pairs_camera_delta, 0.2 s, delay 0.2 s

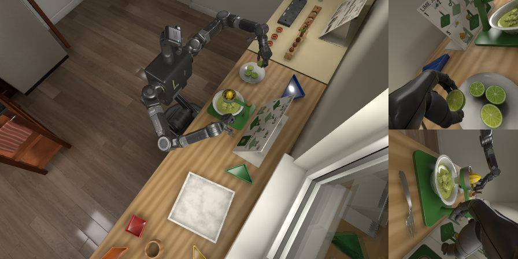R 231 -27 1353, 66 34 67, 9 -92 37, 56, tips 14 11 124, 24 82 125, 7 82 125, -10 40 66, -22 39 60. L 473 -472 1563, 3 44 90, -39 -82 41, 42, tips 15 -18 124, 23 -74 125, 6 -75 125, -10 -42 57, -22 -41 52. Base. Camera 1387, -8 -39 -92

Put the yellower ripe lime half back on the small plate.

R: position x=-1 y=+0 z=+1 rotation rx=-0.3 ry=+0.0 rz=-0.1 thumb thumb_x=+0 thumb_y=-1 thumb_z=+0 index index_x=+0 index_y=+0 index_z=+0 middle middle_x=+0 middle_y=+0 middle_z=+0 ring ring_x=+0 ring_y=+0 ring_z=+0 little little_x=+0 little_y=+0 little_z=+0 | L: position x=+4 y=-8 z=+11 rotation rx=+3.1 ry=+3.7 rz=+1.8 grip=-15 thumb thumb_x=+1 thumb_y=-8 thumb_z=-1 index index_x=+0 index_y=+4 index_z=-1 middle middle_x=+0 middle_y=+4 middle_z=-1 ring ring_x=+0 ring_y=+0 ring_z=+0 little little_x=+1 little_y=+1 little_z=+1 | base forward=+0 left=+0 turn_left=+0.0
